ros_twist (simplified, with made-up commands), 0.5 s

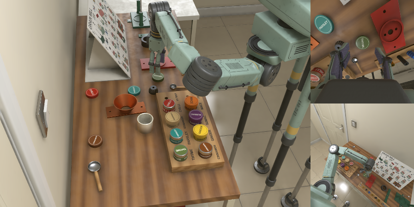R 528 -258 925, -1 0 -100, -71 -70 0, 70. Base. Camera 999 794 1817, -29 -66 -70, -92 39 1

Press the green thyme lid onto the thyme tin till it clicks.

twist: {linear: {x: 0.002, y: -0.007, z: -0.030}, angular: {x: 0.01, y: 0.00, z: 0.02}}
gripper: {position: 0.070}
cmd_vel: {linear: {x: 0.000, y: 0.000}, angular: {z: 0.000}}
